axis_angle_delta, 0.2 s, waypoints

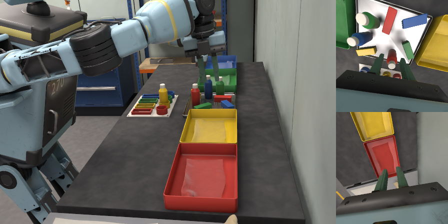R 604 -116 319, 13 -1 -99, 99 -4 13, 24. L 553 415 145, -1 2 -100, -3 -100 -2, 44. Base. Camera 632 -1043 618, -16 91 -39, 99 13 -8

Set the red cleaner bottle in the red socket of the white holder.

right position: 0.0 0.0 0.0
left position: -0.5 0.0 0.0
base: 0.0 0.0 0.0
